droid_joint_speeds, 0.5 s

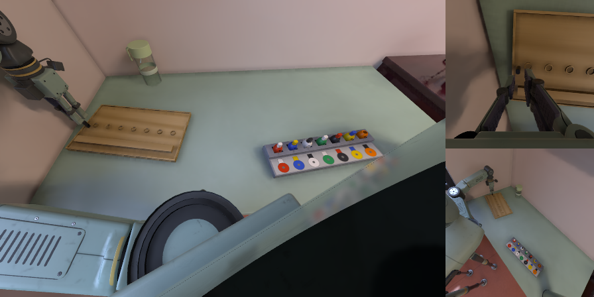R joints -64 105 79 79 81 103 14, 757 243 75, 3 6 -100, -50 -86 -6, 18. Torso joints 604. Base. Head -27 57. Camera 219 -31 428, 48 -24 -84, -45 -89 0

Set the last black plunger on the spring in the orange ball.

[0.01, -0.01, 0.01, -0.03, 0.01, 0.00, 0.01, 0.85, 0.000, 0.000, 0.000, 0.000, 0.00, 0.00]
